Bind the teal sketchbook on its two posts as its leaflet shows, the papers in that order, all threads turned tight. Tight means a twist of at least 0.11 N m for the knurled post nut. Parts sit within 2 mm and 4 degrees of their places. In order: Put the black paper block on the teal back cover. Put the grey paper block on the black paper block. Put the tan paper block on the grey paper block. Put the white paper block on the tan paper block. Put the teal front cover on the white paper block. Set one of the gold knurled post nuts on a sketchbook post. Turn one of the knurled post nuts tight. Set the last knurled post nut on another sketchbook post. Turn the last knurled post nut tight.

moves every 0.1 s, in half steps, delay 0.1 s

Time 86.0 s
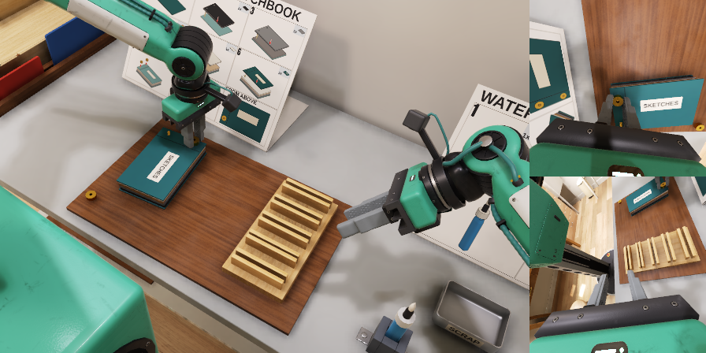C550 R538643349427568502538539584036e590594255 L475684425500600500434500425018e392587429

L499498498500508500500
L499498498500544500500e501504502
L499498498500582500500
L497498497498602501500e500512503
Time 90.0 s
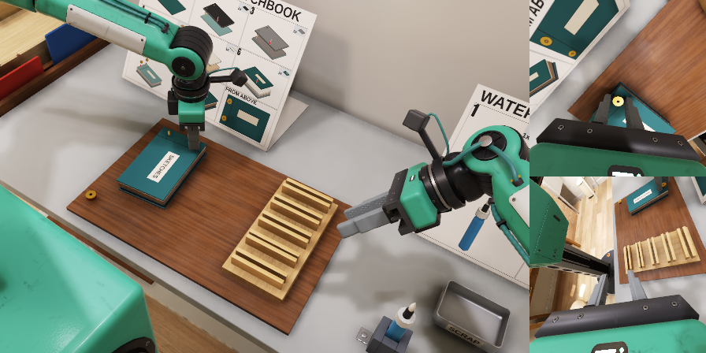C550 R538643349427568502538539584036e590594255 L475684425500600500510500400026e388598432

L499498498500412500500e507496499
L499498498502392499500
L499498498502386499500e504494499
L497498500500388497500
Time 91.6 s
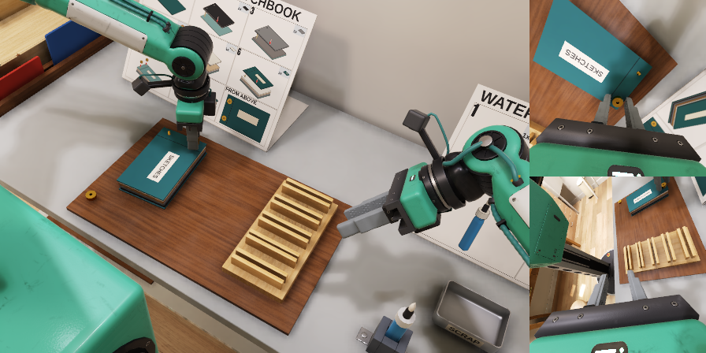C550 R538643349427568502538539584036e590594255 L475684425500600500489500599026e389593431

L499498498502386499500
L499498498500388500500e509490498
L497498500499388498500
L497496500502386499500e506490498
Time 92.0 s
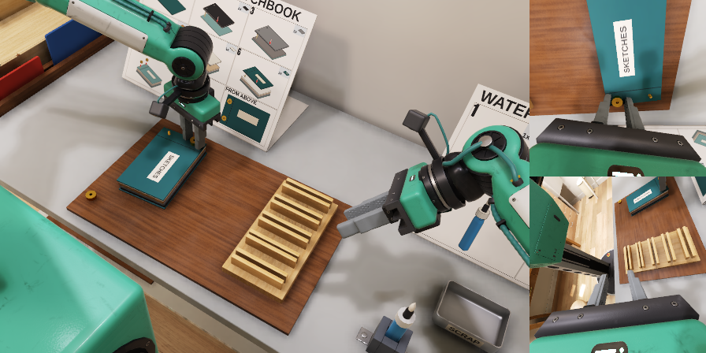C550 R538643349427568502538539584036e590594255 L475684425499600500419499559026e390591431

L497498500502386499500
L499498498500386500500e509490498
L499498498499388498500
L499498498500388497500e506490498
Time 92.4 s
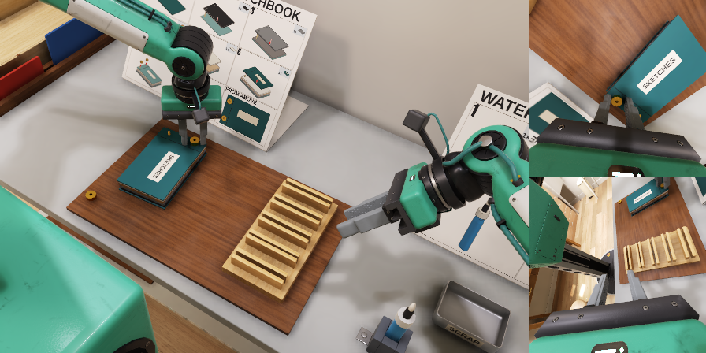C550 R538643349427568502538539584036e590594255 L475684425499600500402499479026e391589430

L497498500502396499500
L497498500500432500500
L499498498500476500500
hold
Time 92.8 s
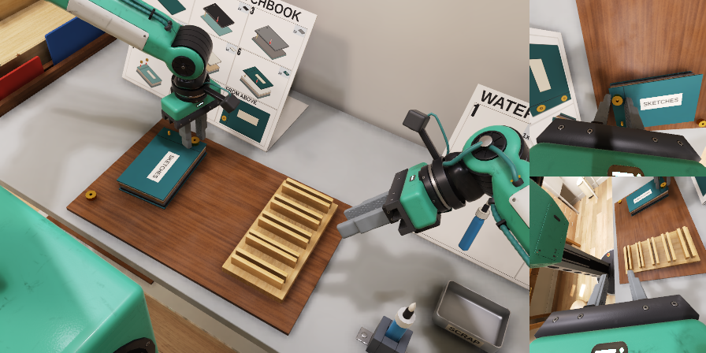C550 R538643349427568502538539584036e590594255 L475684425500600500432500427026e392587430

hold
L497498500500500500489
hold
hold
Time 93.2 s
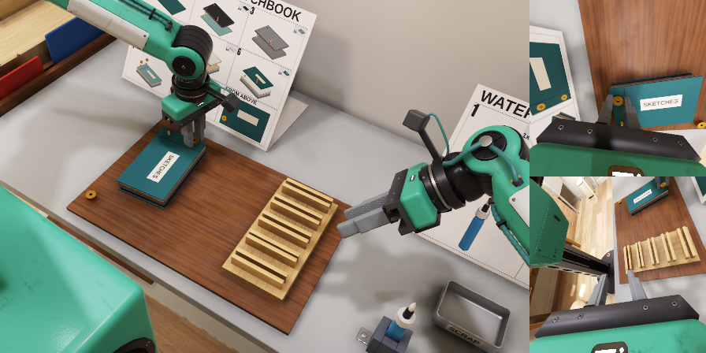C550 R538643349427568502538539584036e590594255 L475684425500600500432500427018e392587430

hold
L499500498500508500500
L499500498500546500500e501506502
L499500498500588500500
L499500498500610500500e497512503
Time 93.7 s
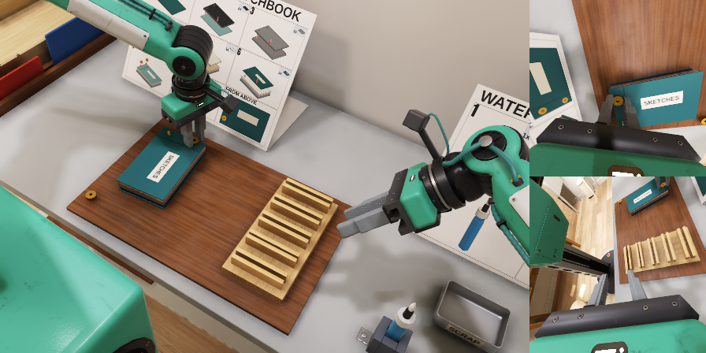C550 R538643349427568502538539584036e590594255 L475684425500600500422500437018e392587430

L496500498498614501500
L496500498498614501500e500512503
L496500498498612501500
L496500498500612500500e501508502
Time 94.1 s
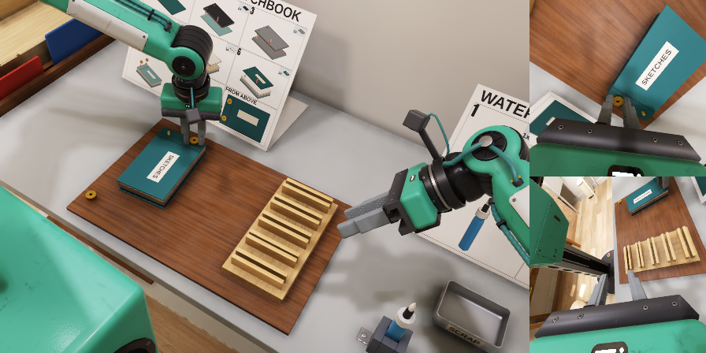C550 R538643349427568502538539584036e590594255 L475684425500600500401500514018e391590430

L496500498500612500500
L496500498501612502500
L496500498500614503500e504510502
L496500498500614503500
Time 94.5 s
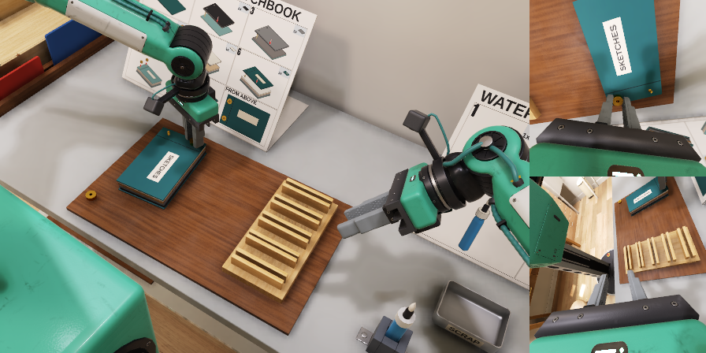C550 R538643349427568502538539584036e590594255 L475684425500600500443500582018e389592431

L497500500501612502500
L497500500500612500500e501510502
L497500500500612500500
L497500500500614500500e503504500
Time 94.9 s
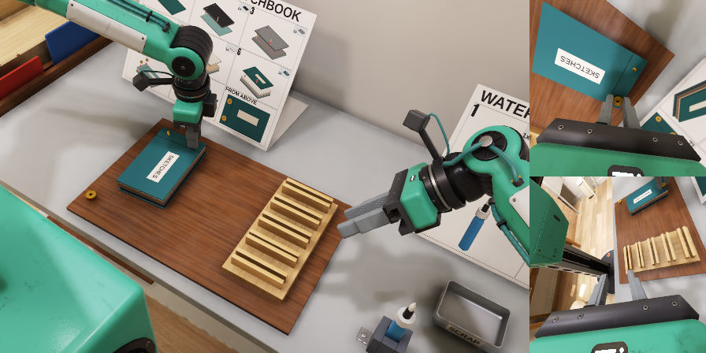C550 R538643349427568502538539584036e590594255 L475684425500600500523500597018e389594431

L497500500501614502500
L497500500501614502500
L497500500500614500500e501510502
L497500500498614501500
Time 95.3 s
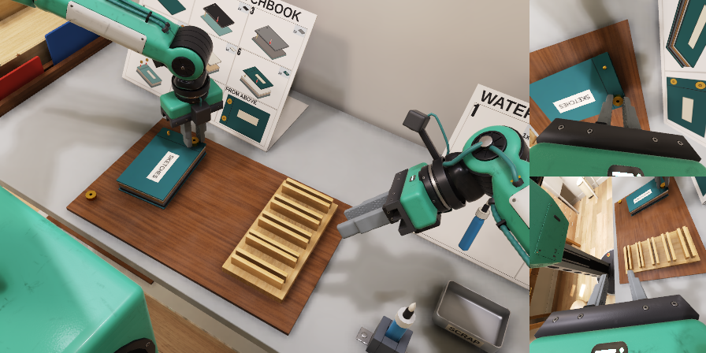C550 R538643349427568502538539584036e590594255 L475684424500600500588500548018e389595431

L497500500500612500500e506506500
L497500500500614500500
L497500500500614500500
L497500500500612500500e503504500
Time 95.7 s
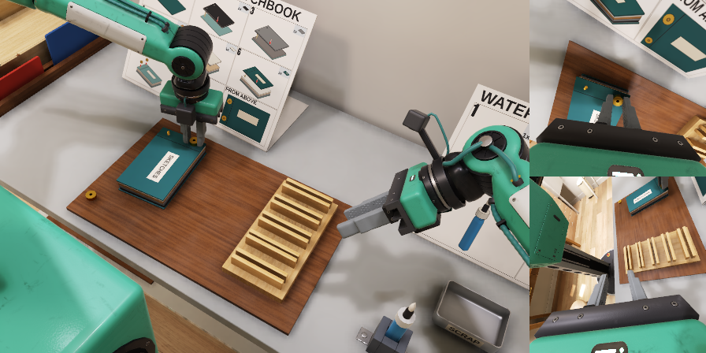C550 R538643349427568502538539584036e590594255 L475684424500600500594500467018e388596431

L497500500500614500500
L499500498500612500500
L499500498500606500500e501510502
L499500498500568500500
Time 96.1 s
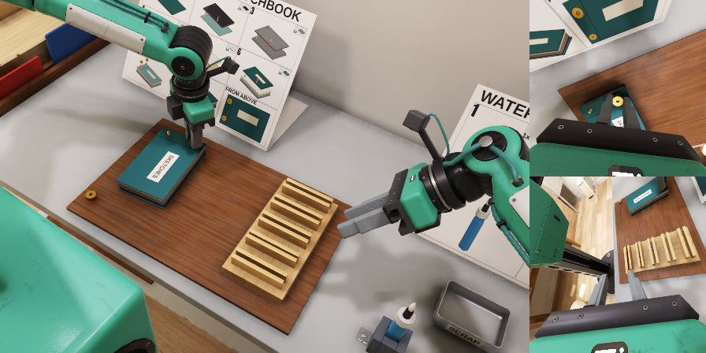C550 R538643349427568502538539584036e590594255 L475684425500600500539500408018e388598432

L499500498500526500500
hold
hold
L499500498500500500508
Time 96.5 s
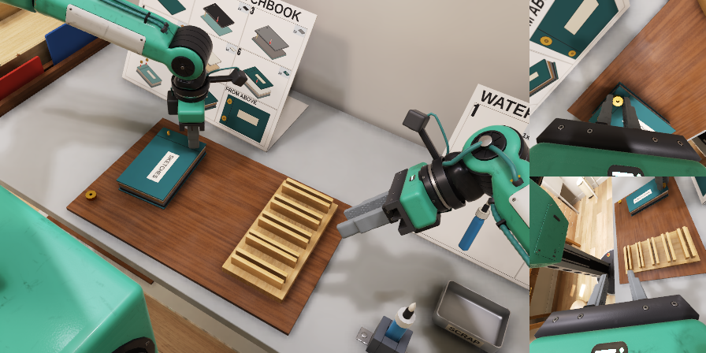C550 R538643349427568502538539584036e590594255 L475684425500600500509500400018e388598432

hold
hold
hold
L497498500500490500500
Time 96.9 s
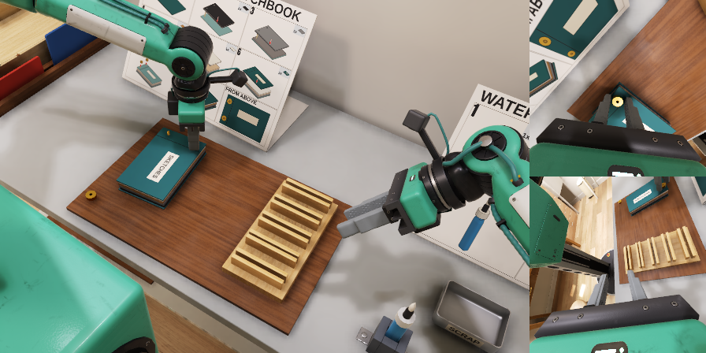C550 R538643349427568502538539584036e590594255 L475684424500600500509500400026e388598432

L497498500500452500500e504494499
L499498498502412499500
L499498498502392499500
L499498498500386500500e503498500
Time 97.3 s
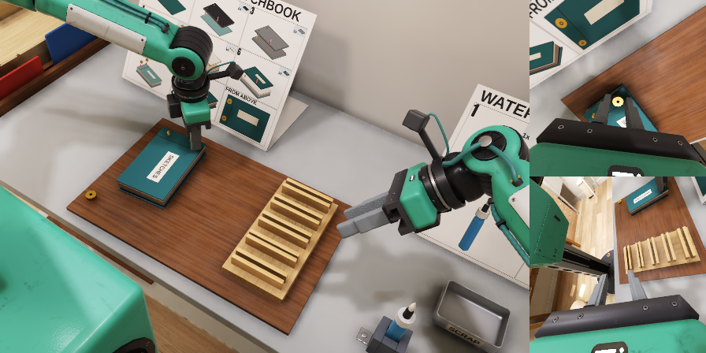C550 R538643349427568502538539584036e590594255 L475684425500600500541500409026e388597431

L497498500500386500500
L500498500502386499500e507494499
L500498500502388499500
L499498498500386497500e504494499
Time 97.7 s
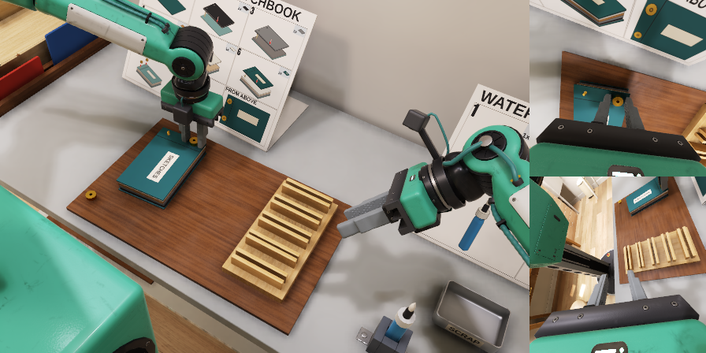C550 R538643349427568502538539584036e590594255 L475684425500600500595501470026e388596431

L497500500499386498500
L497500500500388500500e507496499
L497500500500388500500
L499498498500388500500e507494499
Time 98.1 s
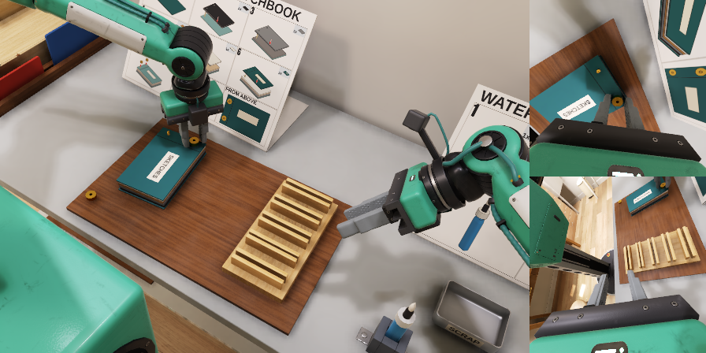C550 R538643349427568502538539584036e590594255 L475684425500600500586500551026e389595431

L499498498500386500500
L499498498502386499500e504492499
L499498498502388499500
L499498498500386500500e507494499
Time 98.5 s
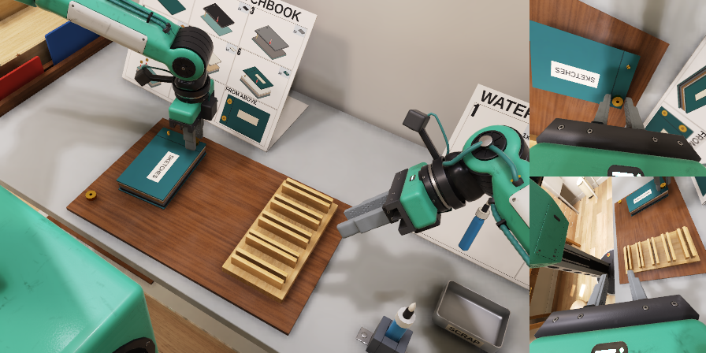C550 R538643349427568502538539584036e590594255 L475684425500600500521500598026e389594431

L499498498499388498500
L497498500499388498500e509492498
L497500500500386500500
L499498498502386499500
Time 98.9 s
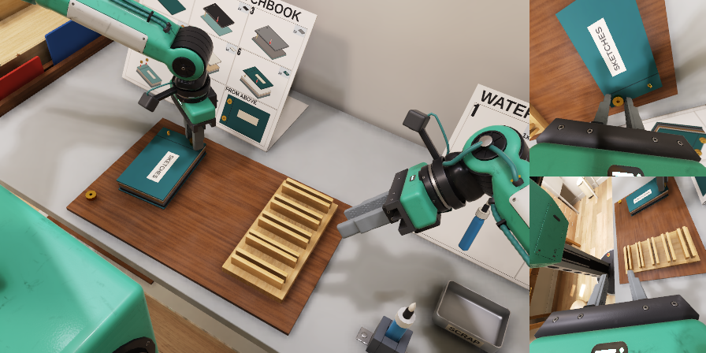C550 R538643349427568502538539584036e590594255 L475684425500600500442500581026e390592431

L499498498502388499500e504494499
L497498500500386497500
L497498500499386498500e506490498
L497500500500386500500
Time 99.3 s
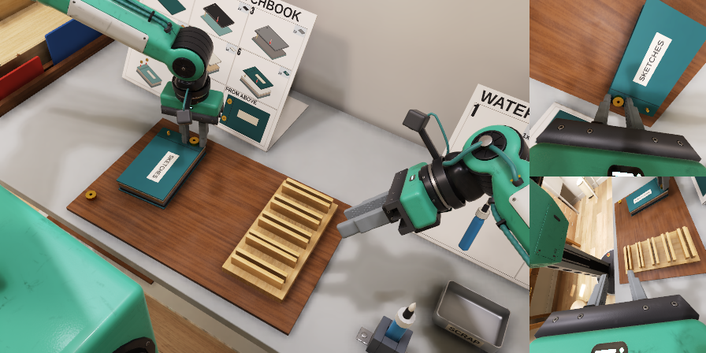C550 R538643349427568502538539584036e590594255 L475684425500600501401500511026e391590430

L500498500500386500500
L499498498502394499500e509492498
L497498500502434499500
L499498498500476500500
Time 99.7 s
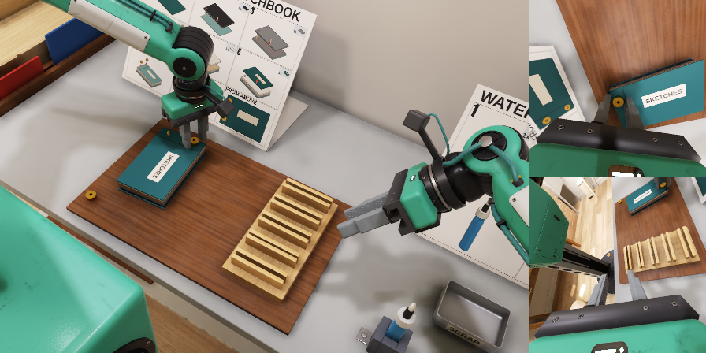C550 R538643349427568502538539584036e590594255 L475684425500600500424500435026e392588430

hold
hold
hold
L497498500500500500489
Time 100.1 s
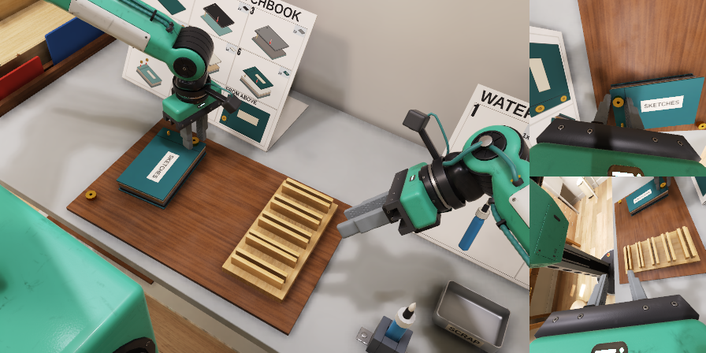C550 R538643349427568502538539584036e590594255 L476684425499600500432500427026e392588430

hold
hold
hold
L499500498500526500500
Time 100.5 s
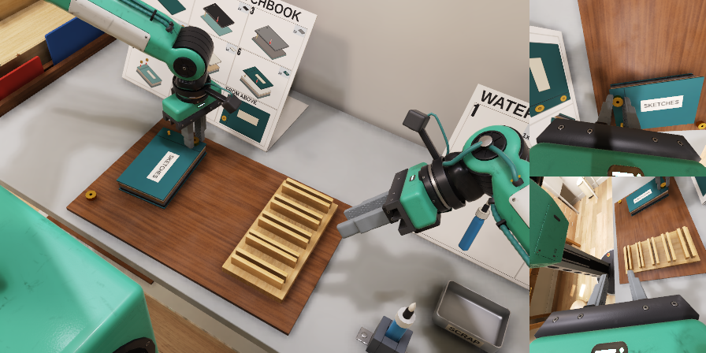C550 R538643349427568502538539584036e590594255 L475684425499600500432500427018e392588430

L499500498500570500500e497510503
L499500498500602500500e497510503
L499500498500612500500
L499500498500612500500e497512503
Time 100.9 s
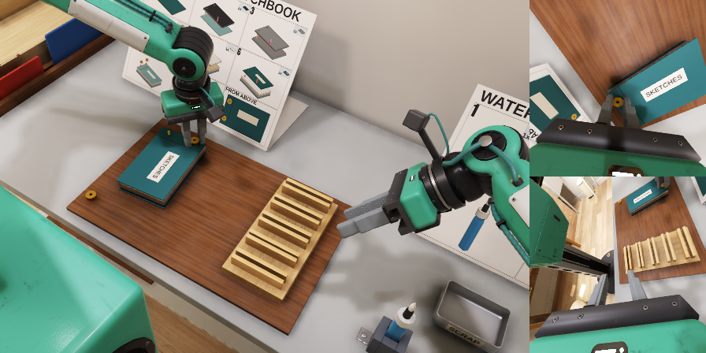C550 R538643349427568502538539584036e590594255 L475684425500600501404500472018e392589430

L499500498498614501500
L499500498498612501500e501508502
L499500498500612500500
L499500498500612500500
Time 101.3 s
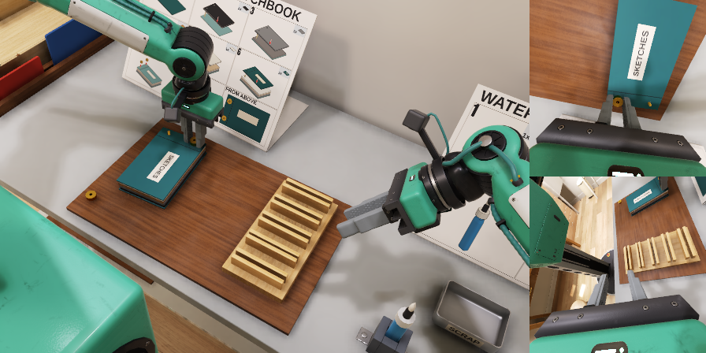C550 R538643349427568502538539584036e590594255 L475684425500600500415500552018e391591430

L499500498500614500500e497512503
L499500498498614501500
L499500498498614501500e501508502
L499500498500614500500
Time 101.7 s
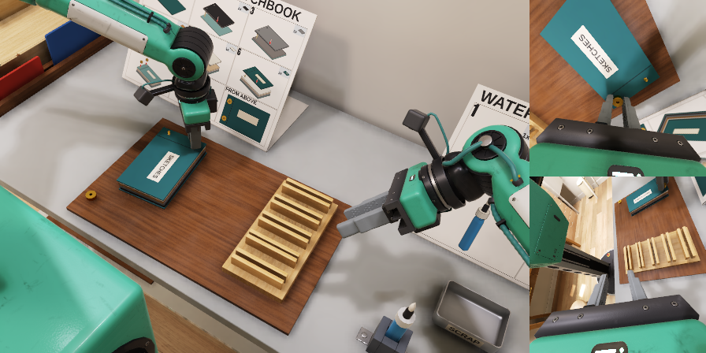C550 R538643349427568502538539584036e590594255 L475684425500600500482500598018e390593431

L499500498500614500500e501510502
L499500498500612500500
L499500498500612500500e498508501
L499500498500612500500
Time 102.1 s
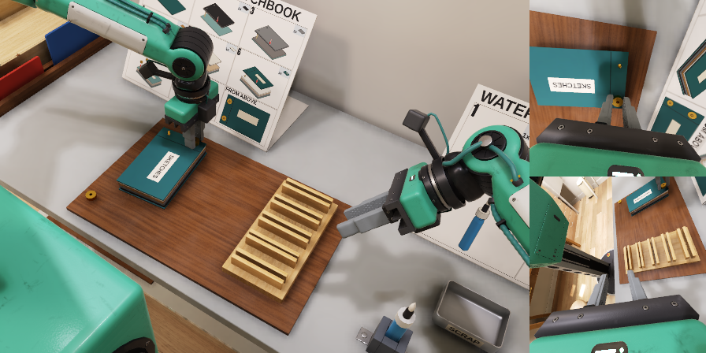C550 R538643349427568502538539584036e590594255 L475684425500600500560500580018e389595431

L499500498500614500500e506506500
L499500498500612500500
L499500498500614500500
L499500498500616500500e506508500
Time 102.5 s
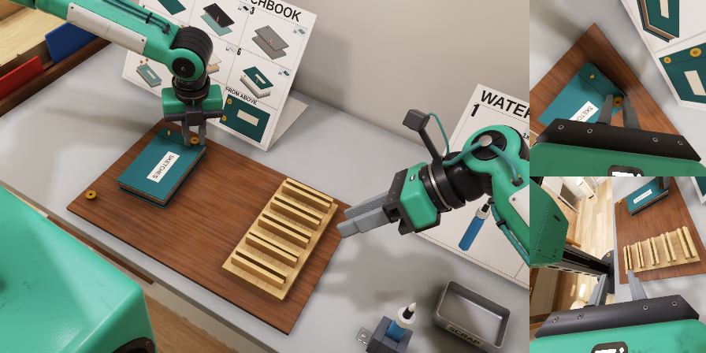C550 R538643349427568502538539584036e590594255 L475684425500600500600500509018e389596431

L497500497500614500500
L497500497501612502500
L497500497500614503500e501508502
L499500498498614501500e506504500
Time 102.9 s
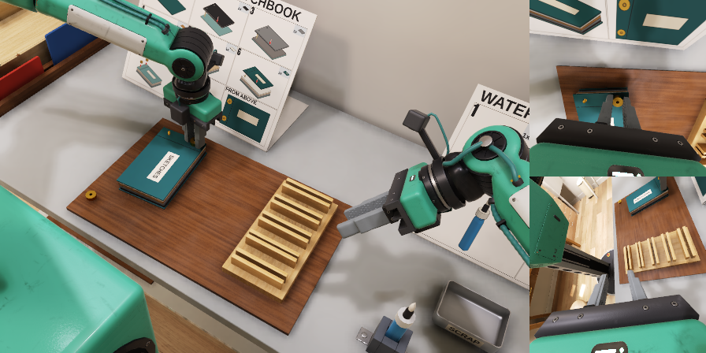C550 R538643349427568502538539584036e590594255 L475685425500600501573501431018e388597431

L499500498498612501500
L497500500500588500500e503506500
L497500500500546500500
hold
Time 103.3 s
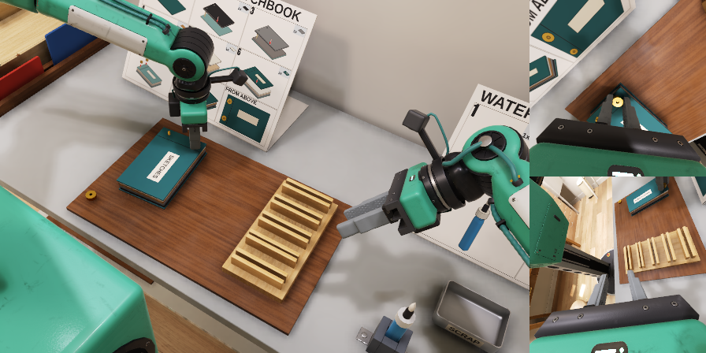C550 R538643349427568502538539584036e590594255 L476685425500600500511501401018e388598432

hold
L497500500500498500510
L497500500500498500508
L499498498499492498500
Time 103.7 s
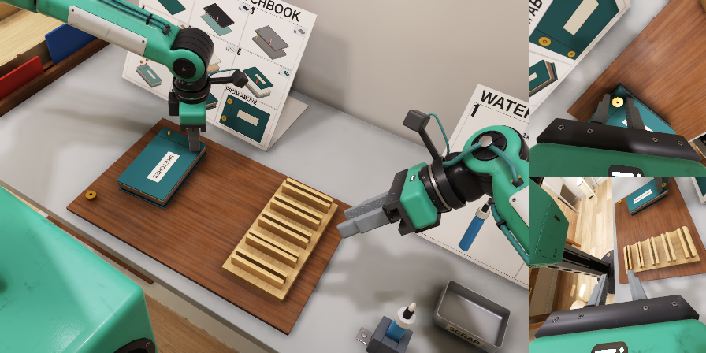C550 R538643349427568502538539584036e590594255 L475685425499600500510500401028e388598431

L499498498499458498500
L499498498500418500500e503498500
L497498500500398500500
L499498498502394499500e507494499
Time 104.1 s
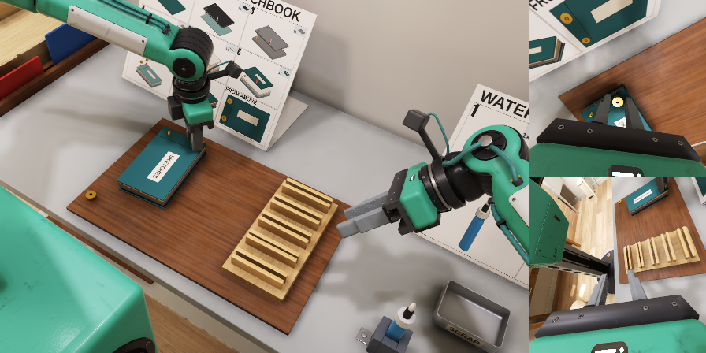C550 R538643349427568502538539584036e590594255 L475685425500600500548500412026e388598432

L499498498502394499500
L499496498500394500500
L497498500500394500500e507496499
L497498500500396500500
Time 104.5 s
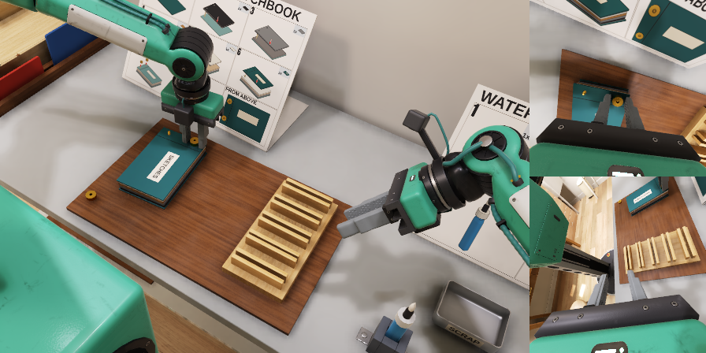C550 R538643349427568502538539584036e590594255 L475685425500600500596500472026e388597431

L499498498502396499500e504492499
L497498500502396499500
L497498500500396500500
L499498498500394500500e507496499
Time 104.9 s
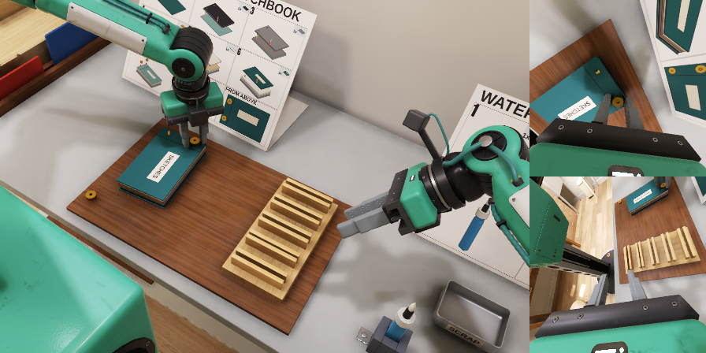C550 R538643349427568502538539584036e590594255 L475684425500600501588500547026e389595431

L499500498500394500500
L499498498500394500500e507494499
L497498500500394500500
L499498498502394499500e504492499
